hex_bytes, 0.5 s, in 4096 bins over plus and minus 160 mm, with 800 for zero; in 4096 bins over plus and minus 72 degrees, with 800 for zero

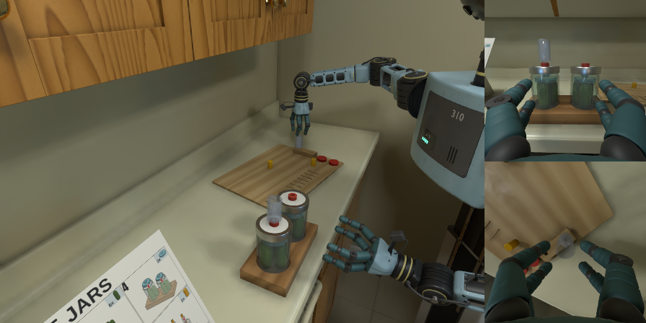R 243 498 1263, 0 100 0, -17 0 99, 42, tips 19 -29 131, 19 29 131, -19 29 131, -19 -29 131. L 215 507 561, -86 -17 48, 49 0 87, 96, tips 19 57 131, 19 -56 131, -19 -56 131, -19 56 131. Base. Camera 622, -1 46 89, 100 3 0

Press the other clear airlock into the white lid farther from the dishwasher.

7F77F49608008008009F280080080080080080080080080080080080080080080080080080023A800800800800800800800800800800800800800800800
